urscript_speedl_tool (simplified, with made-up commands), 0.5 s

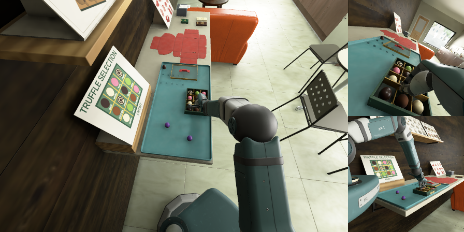R 135 748 550, -25 95 19, 26 -13 96, 0, tips 15 42 125, 16 53 126, 6 45 63. Base. Head 55 58. Camera 797, 0 85 53, 100 0 0

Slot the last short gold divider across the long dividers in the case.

speedl(in_tool([-0.002, -0.002, 0.006, 0.00, -0.01, -0.01]), a=5)
rq_move(255)
set_thumb([-0.005, -0.031, 0.009])
set_index([-0.004, 0.031, 0.010])
set_middle([0.000, 0.000, 0.000])
set_base([0.000, 0.000, 0.000])
set_head([0.00, 0.00])
